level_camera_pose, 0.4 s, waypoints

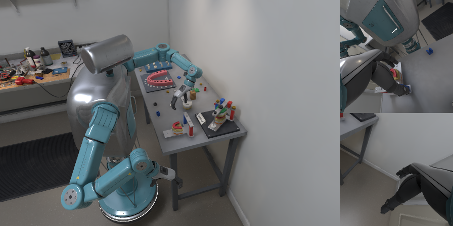R -50 851 515, -9 100 0, 99 9 5, 96, tips 15 -12 123, 21 106 124, 4 106 125. L 31 819 1045, 0 100 1, 79 0 62, 78, tips 15 0 124, 24 -93 126, 6 -93 125. Base. Camera 963, -2 65 76, 100 4 0
R487713379491600500599509505096t500500500i500500500m500500500 L508705511500600501579500562078t500500500i500500500m500500500 B500500500

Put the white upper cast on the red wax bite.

L513705523500600500522500598078
